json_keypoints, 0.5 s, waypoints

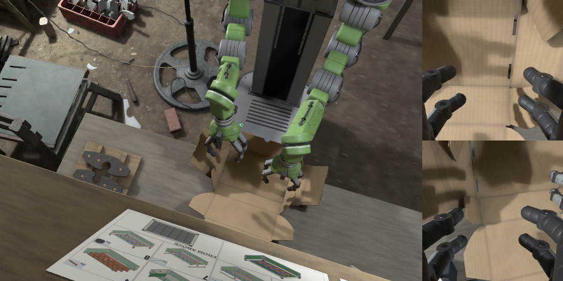R 604 -85 175, 28 17 -95, 3 98 19, 64, tips 18 -40 147, 18 40 147, -18 40 147, -18 -40 147. L 611 107 80, 13 -1 -99, 3 100 0, 75, tips 18 42 147, 18 -49 147, -18 -40 146, -18 40 146. Base. Camera 1055 28 1400, -36 -13 -92, -31 95 -2
{"right": {"points": [570.1, -105.2, 287.9, 602.5, -125.8, 166.8, 604.6, -43.5, 182.3], "thumb": [18.2, -39.8, 146.8], "index": [18.4, 40.0, 146.7], "middle": [-18.4, 39.7, 146.8], "ring": [-18.4, -39.9, 146.9]}, "left": {"points": [595.1, 108.4, 199.3, 612.6, 155.1, 80.2, 610.0, 59.8, 80.6], "thumb": [18.4, 42.2, 147.1], "index": [18.4, -49.2, 147.3], "middle": [-18.4, -40.3, 146.4], "ring": [-18.4, 40.0, 146.0]}, "base": [0.0, 0.0, 0.000]}

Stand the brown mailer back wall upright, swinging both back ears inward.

{"right": {"points": [618.4, -102.4, 245.0, 644.6, -144.6, 127.9, 646.6, -60.4, 128.4], "thumb": [18.1, -39.5, 146.8], "index": [18.4, 40.3, 146.8], "middle": [-18.4, 40.0, 146.8], "ring": [-18.4, -39.2, 146.5]}, "left": {"points": [625.9, 148.4, 243.7, 653.8, 190.2, 126.9, 651.4, 106.6, 126.4], "thumb": [18.4, 40.6, 146.4], "index": [18.4, -39.8, 146.5], "middle": [-18.4, -40.0, 147.0], "ring": [-18.4, 40.3, 146.1]}, "base": [-0.3, 0.1, 0.000]}
